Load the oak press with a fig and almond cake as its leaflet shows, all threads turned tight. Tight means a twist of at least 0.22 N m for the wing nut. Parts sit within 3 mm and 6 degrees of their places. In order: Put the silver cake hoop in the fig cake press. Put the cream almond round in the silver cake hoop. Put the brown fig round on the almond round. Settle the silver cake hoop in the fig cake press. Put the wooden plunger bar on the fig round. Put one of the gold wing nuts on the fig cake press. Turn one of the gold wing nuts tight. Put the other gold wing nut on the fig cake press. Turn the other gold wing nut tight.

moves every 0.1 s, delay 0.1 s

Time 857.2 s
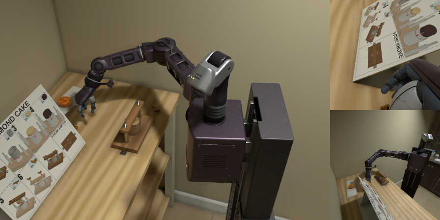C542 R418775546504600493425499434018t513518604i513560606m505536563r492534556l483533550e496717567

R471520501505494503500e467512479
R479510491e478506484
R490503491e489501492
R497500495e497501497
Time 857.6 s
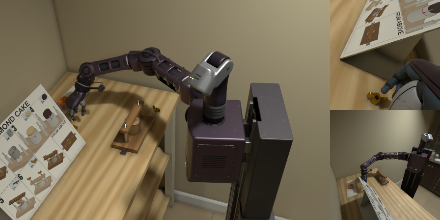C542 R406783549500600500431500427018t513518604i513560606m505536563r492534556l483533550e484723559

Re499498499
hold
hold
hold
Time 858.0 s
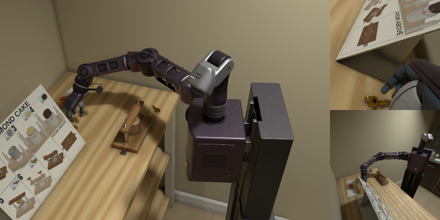C542 R405783548500600500431500427018t513518604i513560606m505536563r492534556l483533550e483722558

R495506497
R490512495
R487520493
R489521494
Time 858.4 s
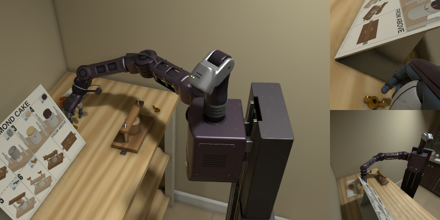C542 R404786548500600500431500427018t513518604i513560606m505536563r492534556l483533550e480724556

R494520496
R498516498
R501510499
hold
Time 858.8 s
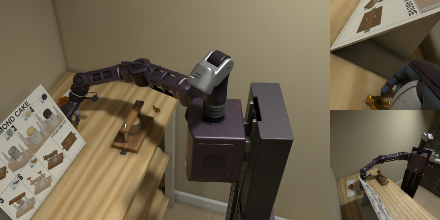C542 R400794546500600500431500427018t513518604i513560606m505536563r492534556l483533550e476730551

hold
hold
Rt500505500i500494500
hold
Rt500505500i500494500
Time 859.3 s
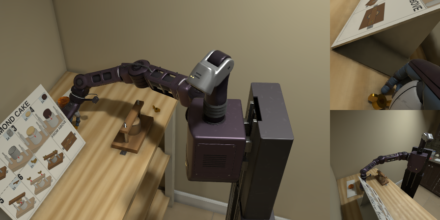C542 R400795546500600500431500427017t513519604i513560606m505536563r492534556l483533550e476730551

Rt500504500i500493500
Rt500504500i501494500
Ri501493499
Rt500501500i501496499
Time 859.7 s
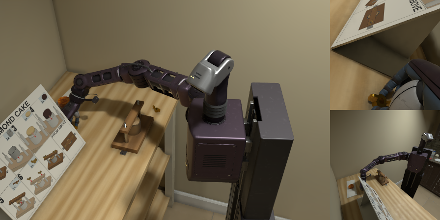C542 R400795546500600500431500427008t513524604i513553606m505536563r492534556l483533550e476730551

Rt500505499i501492498m500500499r500500499l500500499
Rt501510497i502489496m500500497r500500497l500500498
Rt501513496i502487495
Rm500500497l501500498
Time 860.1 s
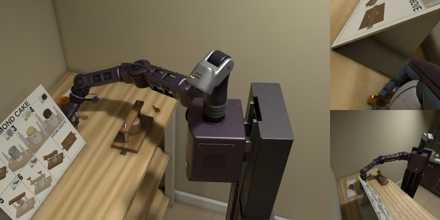C542 R400795546500600500431500427007t513524605i514550606m505536562r492534555l482533549e476730551

Rt501513496m500500497r500500498l501500498
Rr500500498
Rm500500497r500500498l500500498
hold
R501498499m500500497r500500498l500500498
R501490499
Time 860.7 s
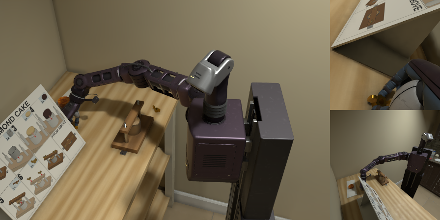C542 R400795546500600500431500427006t513525604i514550605m505537556r492534551l482533546e476730551

R502481500
R507475504t502512496m500501498r500501498l500501499
R514474507
R523472501500497500500
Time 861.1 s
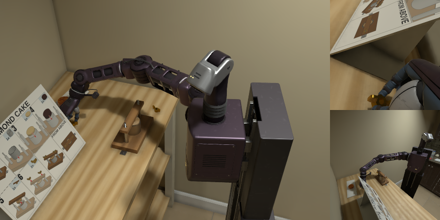C542 R402788547500600500431500427006t513525604i514550605m505537553r492534549l482533544e478727553

R530469489500493500500
R534465473500490500500e531476523
R533463460500487500500i501488496r499501499l500501499
R527460453500485500500
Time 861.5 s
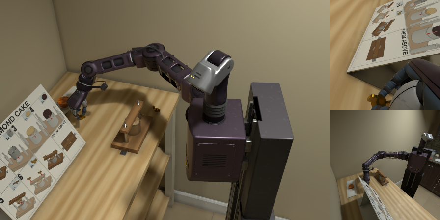C542 R413776542500600501438500421007t513525604i514550605m505538553r492534548l482534544e488719563

R517458452500484500500
R502454454499483500500e486480491
R488453456499482499500e472480481
R476455462500483499500
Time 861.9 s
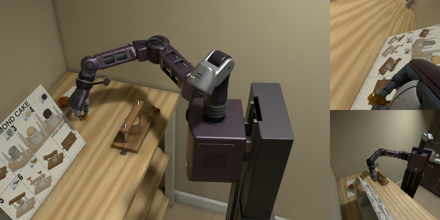C542 R418760525499600500456500410006t514525604i513550606m505538553r491535547l482535543e491712564

R470460468500485500500
R472468475500488500500
R479476482500491500500
R489487490
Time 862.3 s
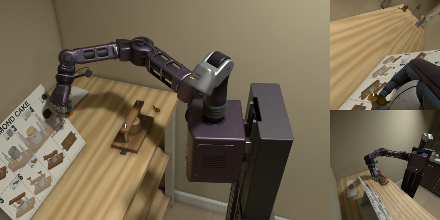C542 R407746514500600500474500403006t514525604i513551606m505538553r491535547l482535543e476706552

hold
hold
R501499500
hold
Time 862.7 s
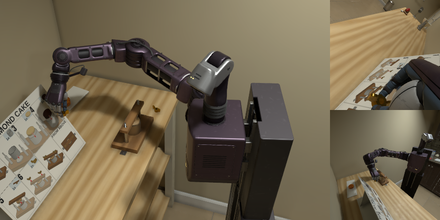C542 R405744512500600500477500403006t514525604i513551606m505538553r491535547l482535543e472705548

hold
B499502497
B496509487
B492519471
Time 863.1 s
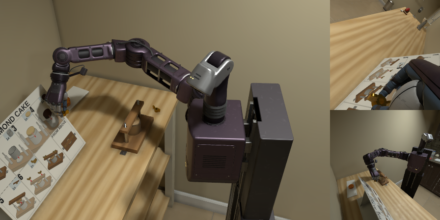C542 R405744513500600500476500403006t514525604i513551606m505538553r491535547l482535543e473705548

B487529456
B484538443
B482544434
B480550426
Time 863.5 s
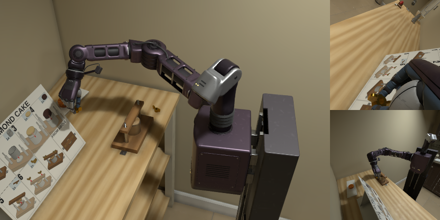C542 R419744517500600500464500407006t514525604i513551606m505538553r491535547l482535543e487704545

B479551423
B479552422
B481550425
B482545433
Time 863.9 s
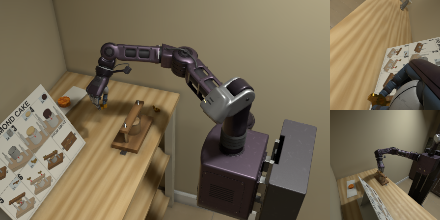C542 R442744522500600500444500417006t514525604i513551606m505538553r491535547l482535543e514705534

B484539442
B487530454
B491521468
B495510483
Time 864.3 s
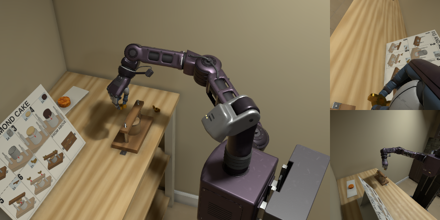C542 R458743521500600501432500427006t514525604i513551606m505538553r491535547l482535543e533705521

hold
hold
hold
hold
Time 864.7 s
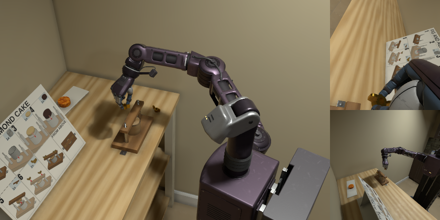C542 R460744522500600500431500428006t514525604i513551606m505538553r491535547l482535543e536705519

hold
hold
hold
R500510500
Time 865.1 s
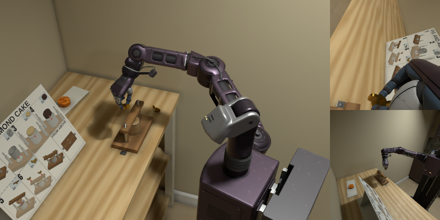C542 R460744522500600501431500428006t514525604i513551606m505538553r491535547l482535543e536705519

R500520500
R500526501
R500523501
R500514500
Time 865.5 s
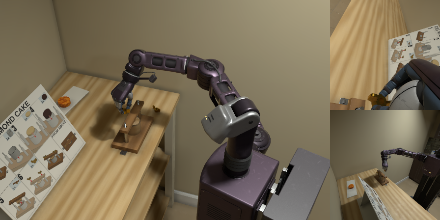C542 R459751522500600500431500428006t514525604i513551606m505538553r491535547l482535543e536708519

R500505499500500500500
hold
hold
R499507497
R498515496500499500500
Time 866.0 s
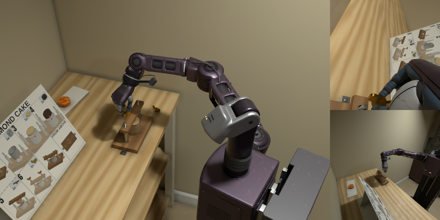C542 R459754523500600500431500428006t514525604i513551606m505538553r491535547l482535543e536710519

R498520495
R498518496500499500500
R499515497t500512497i502487496r500501499
R500511498
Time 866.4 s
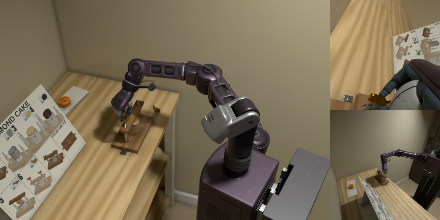C542 R459760522500600500432500427006t514525604i513551606m505538553r491535547l482535543e535713519

R500509499
R500508499e499500499
R500508498
R500507498
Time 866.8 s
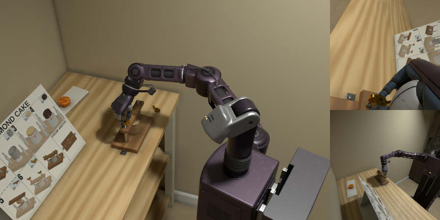C542 R458765522500600500432500427006t513525604i513550606m505538553r491536547l482535543e534715519

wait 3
Rt501506498i501494498
Rt500501500i500500501
Rt500498500i500502500
Rt500496500i500504499
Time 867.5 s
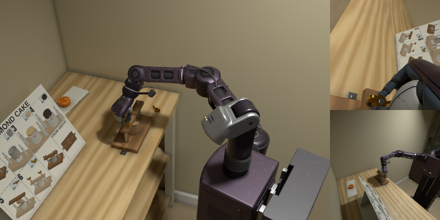C542 R458767521500600500432500427008t513524604i513552607m505538553r491536547l482535543e534715519

Rt500490500i500512499m500500502r500500501l500500501
Rt500485500i500517499m500498504r500497503l501498502
Rt500491500i500512500m500498506r500498505l500499504
Rm500499506r500499503l500499503
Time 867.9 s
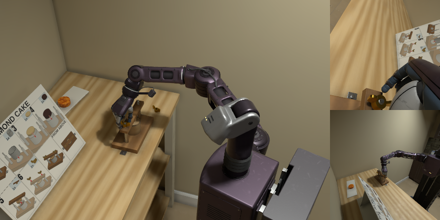C542 R458767521500600500432500427026t513512605i513565605m505536556r491534549l482533544e534715519

Rm500501505r500500502
Rr500501503l500500501
Rm500501502l501500501
Rr500500503l501500501
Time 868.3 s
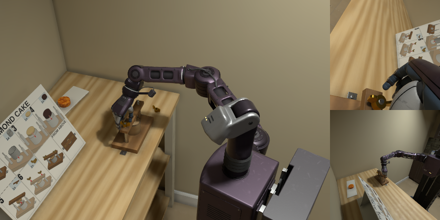C542 R458767521500600500432500427029t513511604i513568605m505537561r491534553l481533547e534715519

R501499499l500500501
R502499501l500500501
R503498502l500500501
R504498502l500500501
R504497502
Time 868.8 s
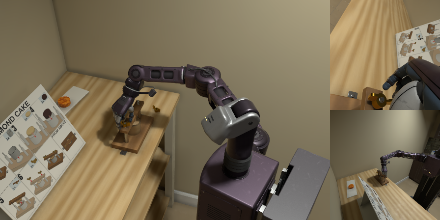C542 R459767522500600500432500427029t513511604i513568605m505537562r492534555l482533549e534715519

R503498502l501500501
R500498505
R496499511
R498499517500501500500
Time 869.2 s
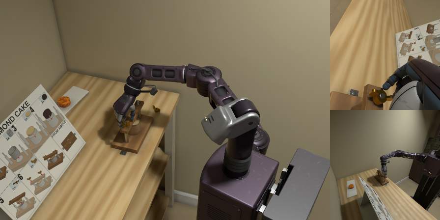C542 R460766524500600500432500427029t513511604i513568605m505537562r492534555l482533550e535715519

R505499520500502500500
R514500518
R519500512501502500500i499497500
R520500501501502500500i499495500
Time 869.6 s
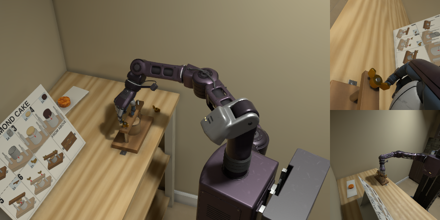C542 R461766531500600500431500428031t513511604i513571606m505537562r492534555l482533550e533717519

R518499489i500494500
R513499480500502500500i501494500
R506499475i502495500e516496504
R498500474500501500500i502496500e508495501
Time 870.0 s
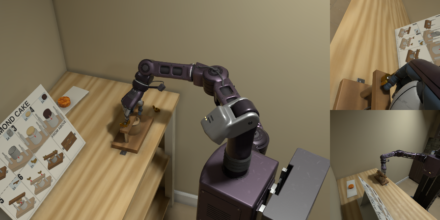C542 R467766529500600500429500430029t513511604i511568605m505537562r492534555l482533550e542716522

R490500476500501500500e495496500
R484501484i501502500
R480500494500501500500i501504500
R482501505500502500500i500506500
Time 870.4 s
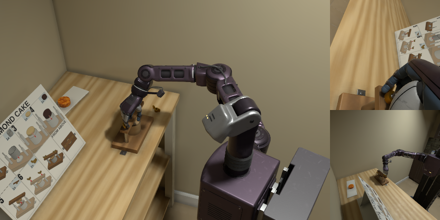C542 R465766522500600500427500431026t513511604i513562605m505537562r492534555l482533550e543714522

R487500514i500506500
R495500521500502500500i499505500
R503499523i498504500
R510499519500502500500
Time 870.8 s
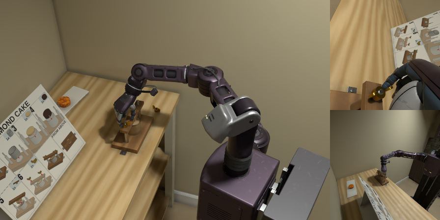C542 R460766526500600500426500433030t513511604i514569605m505537562r492534555l482533550e536716520

R516500513501502500500
R519500504501502500500i499496500
R519500493500502500500i500494500
R515499483500502500500i501493500
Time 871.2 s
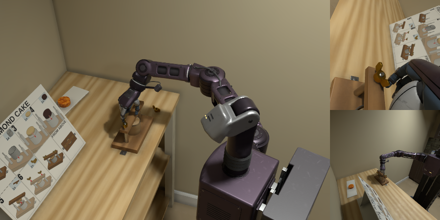C542 R464766532500600500424500434032t513511604i512573605m505537562r492534555l482533550e540716521

R508499476i501493500
R500499474500501500500i502494501
R493500475
R486500480500501499500
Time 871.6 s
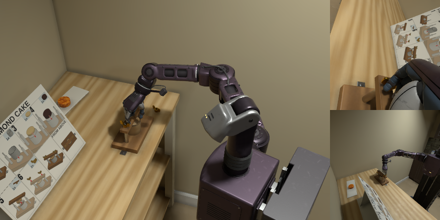C542 R468766526500600500422500437028t513511604i511564605m505537562r492534555l482533550e547716522

R481500489500501500500i501503500
R481500501500501500500i501505500
R485500511500501500500i500506500
R493500518500502500500i499506500
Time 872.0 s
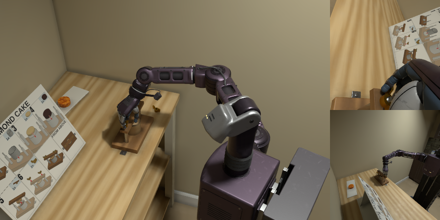C542 R462766521500600500422500438027t513511604i514563605m505537562r492534555l482533550e542716521

R500500522
R508500521500502500500i498503500
R514500516501502500500
R519500507501502500500i499497500
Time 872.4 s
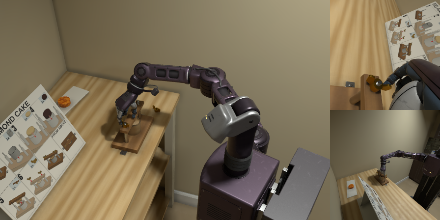C542 R461767529500600500421500439031t513511604i513572605m505537562r492534555l482533550e539717521

R520500497500502500500i499495500
R516499487500502500500i500493500
R510499479i501492500
R502499474500501500500
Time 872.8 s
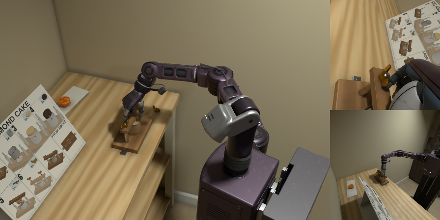C542 R467767530500600500419500442031t513511604i511572605m505537562r492534555l482533550e546717522

R495500474500501500500i502495500
R488500478i502498500
R482500485500501499500i502502500
R480500496i501504500
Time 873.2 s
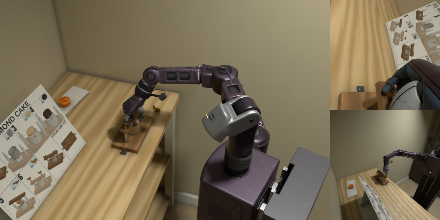C542 R467767522500600500418500443026t513511604i513562605m505537562r492534555l482533550e548717523

R483500508500502500500i500506500
R490501517i500505500
R498500521500502500500i499505500
R506500521
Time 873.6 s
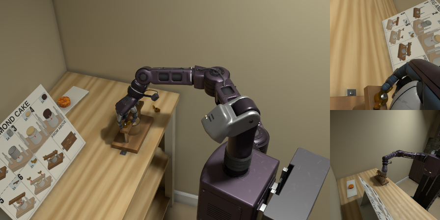C542 R460767524500600500417500445028t513511605i514565605m505537562r492534555l482533550e542717521

R513500517501502500500i498501500
R518500510
R520499500500502500500i499496500
R518499490500502500500i499494500
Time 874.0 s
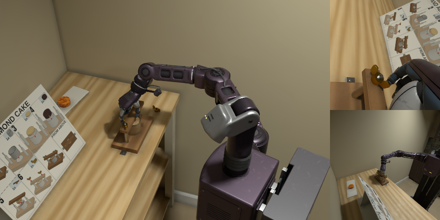C542 R464767531500600500415500447032t513511604i512573605m505537562r492534555l482533550e544718522

R512499481500502500500i500493501
R505500476i501493501
R496500474500501500500i502494500
R489500476500501500500
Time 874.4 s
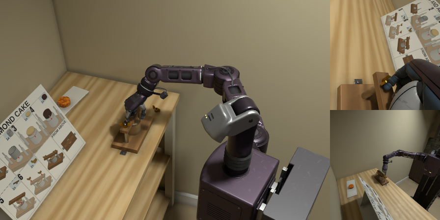C542 R469767526500600500414500449029t513511604i511568605m505537562r492534555l482533550e551717523

R483500482500501500500i502500500
R481500493500501500500i501503501
R483500505i501505501
R489500510500501500500i500505500
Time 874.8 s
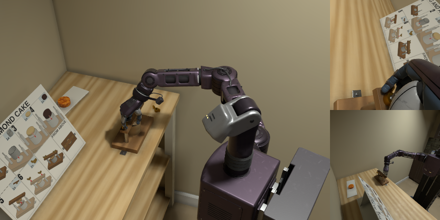C542 R464767520500600500413500451026t513511604i513563605m505537562r492534555l482533550e547718522

R495500507500501500500i499505500
hold
Ri498504500
hold
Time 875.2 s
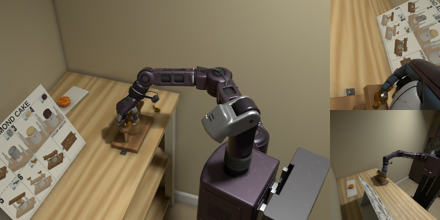C542 R461767523500600500413500451029t513511605i514567606m505537562r492534555l482533550e544718522

R499499499500499500500t500506500i499497499
R498499499500493500500t500505500
R496499499501487500500t500505500i500495500
R495498498501489500500t500503500i500495500
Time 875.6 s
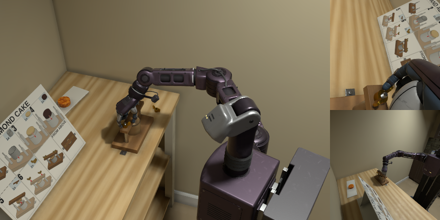C542 R461767523500600500414500449025t513515605i513567605m505537562r492534555l482533550e543718522

R495498497i500495500
R496498496500499500500t500504499i500496499
R497498497t500509498i500492498m500500498r500500498l500500498
Rt501512498i501489498m500500497
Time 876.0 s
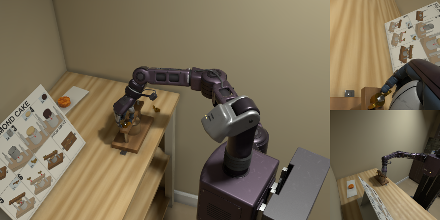C542 R459767522500600500420500441019t513518604i513561605m505537562r492534555l482533550e540719521

Rt501510498r500500497
Rt500493501i499505501m500500502r500500502l500500502
Rt500493502i499505502r500500502l500500501
Rt500492502i498505502m500500502l500500502
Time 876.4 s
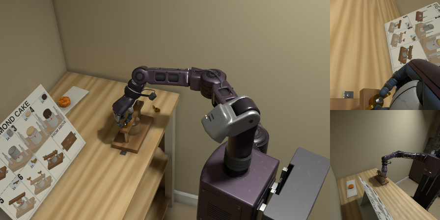C542 R458766522500600500420500440009t513525603i514555604m506537560r492534553l482533548e539719521

R500499498500508500500t500498501r500500501
R500499498500521500500i500500499
R500499499500533500500i500499499
R500499499500538500500
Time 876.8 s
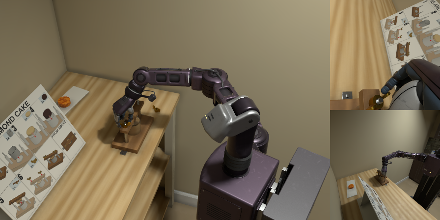C542 R458767522500600500413500450018t513518605i513560606m506537562r492534556l482533550e541718521

R500499499500540500500e516481502
R500499499500540501500i500498500
R500499499500540501500t500501499
R500499499500539500500
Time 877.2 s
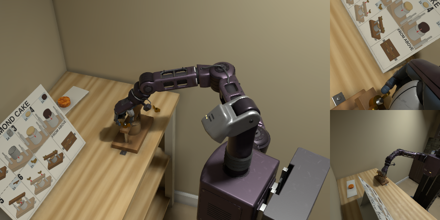C542 R458767522500600501400500499018t512519605i513560605m506537562r492534556l482533550e547712522

R500499499500540500500
R500499499500540500500t502501500i499498499
R500499499500538501500t503502500
R500499499500534500500i499498499
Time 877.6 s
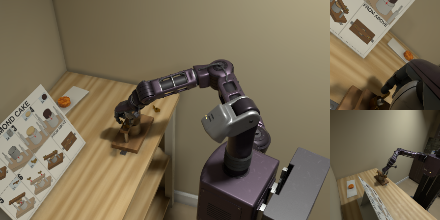C542 R458767522500600500413500549017t511519604i513560605m506537562r492534556l482533550e545710522

R500499499500530500500
R500499498500527500500t502506499i500495499r500500499l500500499e480491494
R500499498501524500500t503511498i501490498m500500497r500500497l500500498e481485493
R500498498501521500500t504513498i501488498l501500498e481483492
